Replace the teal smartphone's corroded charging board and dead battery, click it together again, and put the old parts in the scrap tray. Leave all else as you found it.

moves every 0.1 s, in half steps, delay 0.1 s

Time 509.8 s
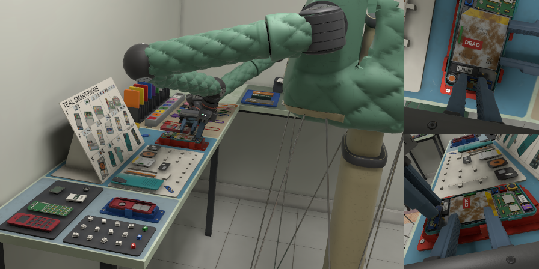C520 R496672738479533408402500522035e602596848 L509672727476597505524500597015e462577622

L501506498
hold
hold
L502498499502500499492
hold
L501498498500500500500
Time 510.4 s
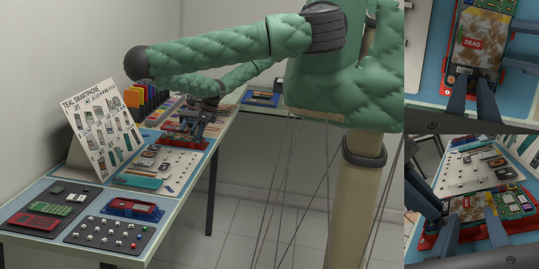C520 R496672738479533408402500522035e602596848 L509674727476597506524500597015e462578621

L501498498500500500497
hold
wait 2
L501496498
L501492498
L501488498
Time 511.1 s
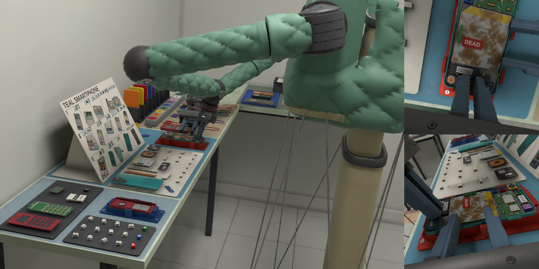C520 R496672738479533408402500522035e602596848 L509674727476597506524500597008e462578621

L501488498e498488507
L500486500e498488507
L500486500
L501490498
hold
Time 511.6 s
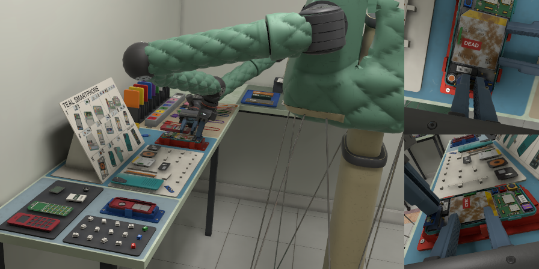C520 R496672738479533408402500522035e602596848 L509671727476597506524500597008e462575621

hold
hold
L498494492
L491490484
L478490467
L469494449e493484448
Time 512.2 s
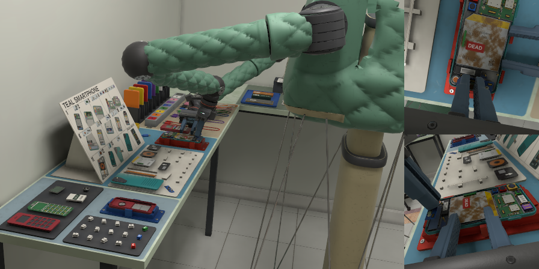C520 R496672738479533408402500522035e602596848 L506669724476597506524500597008e461574617

L455498432501500502500e492478428
L448500419e495476416
L441504411e499480402
L440504409501498502500e502478399
L438506408e507478400
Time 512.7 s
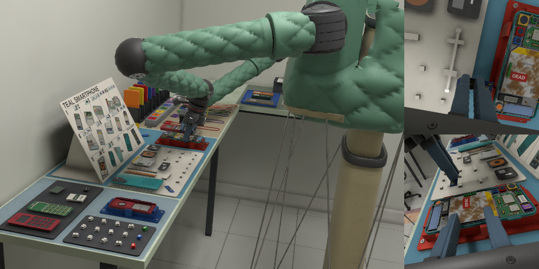C520 R496672738479533408402500522035e602596848 L492670703475597506523500597008e460568594

L438506410e510474404
L444510416501500502500e513482409
L452514427e514488427
L465522444
L477526465
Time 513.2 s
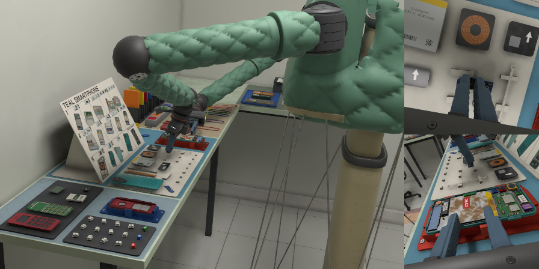C520 R496672738479533408402500522035e602596848 L479673685474596507523499597008e463564575

L491526482
L498518492
L499508498
L502500499501500502511
hold
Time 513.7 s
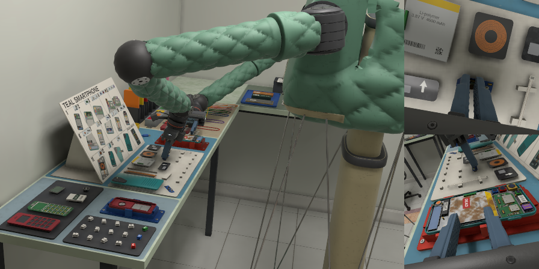C520 R496672738479533408402500522035e602596848 L477678681474596507523500597008e464566570

L501498498500500500500
hold
hold
hold
hold
L502490499
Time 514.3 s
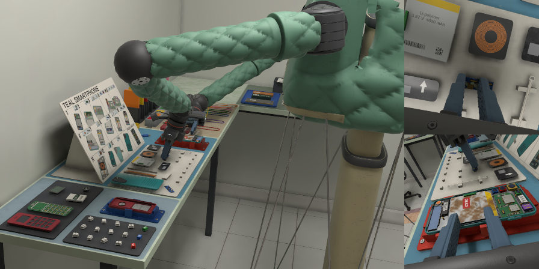C520 R496672738479533408402500522035e602596848 L477678681474596507523500597019e464566570

L503484495
L505482480500494500500
L505484461500488500500e508492471
L509488437500482500500e515492450
L512492418499476498500e524496431
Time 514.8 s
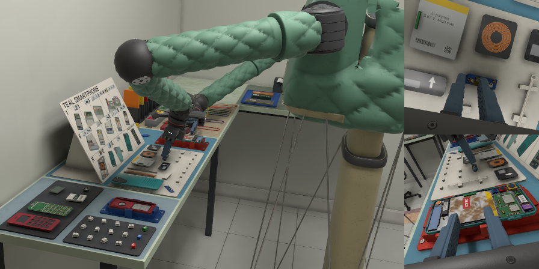C520 R496672738479533408402500522035e602596848 L478675678473596505519500598019e465565566

L514496404499472498500e532502418
L514498396499470498500e540502414
L516500391499468498500e544498408
L515498394500468500500e547494411
L513498394500466500500e552494412
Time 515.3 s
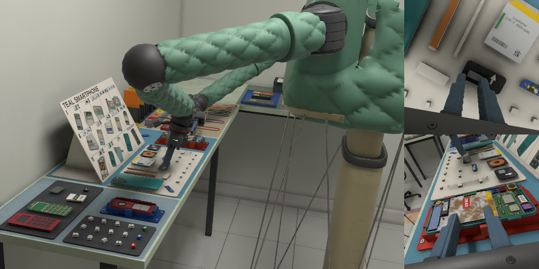C520 R496672738479533408402500522035e602596848 L481675653474597499494500600019e474564544

L514498396499468498500e556494413
L513500394499468498500e561494416
L515500400499470498500e562492420
L513504417500474500500e553494437
L511506430500480500500
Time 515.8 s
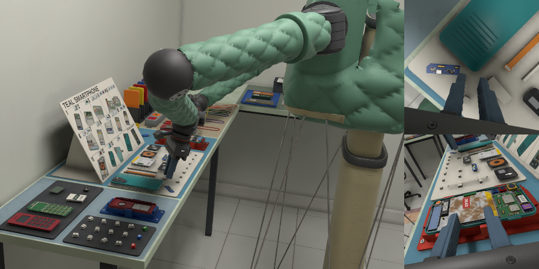C520 R496672738479533408402500522035e602596848 L484675627477597492466500594019e490562520

L507508458500488500500
L503508476500492500500
L502504491
hold
hold
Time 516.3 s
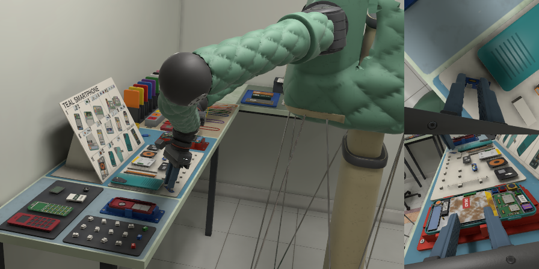C520 R496672738479533408402500522035e602596848 L485677616478597490455499589019e498562512

hold
hold
L501498502
hold
L501498502
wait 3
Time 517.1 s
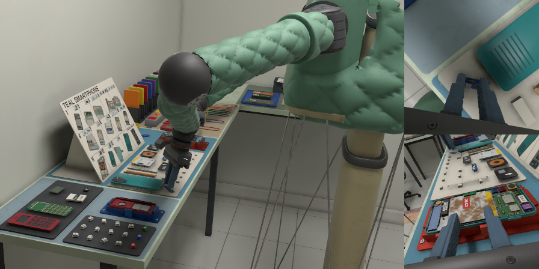C520 R496672738479533408402500522035e602596848 L485677616478597490455499590019e498562512

L504504499499500498500
L506510500501500496500
L504514501
L502512499
L502508499
hold
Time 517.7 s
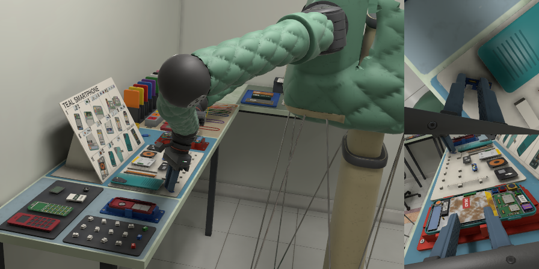C520 R496672738479533408402500522035e602596848 L486680616480597490455500590019e497563513

hold
L502498499500500500488
hold
hold
L502500499500500500497
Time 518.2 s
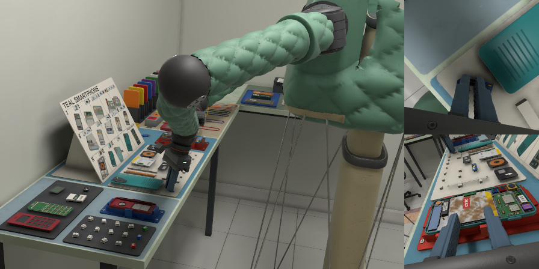C520 R496672738479533408402500522035e602596848 L486680616480597490455500590008e498563513

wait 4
L502490501
L502480506e492490507
L505472526501504502500e477488521
L513472551501510502500
L517476580499514502500
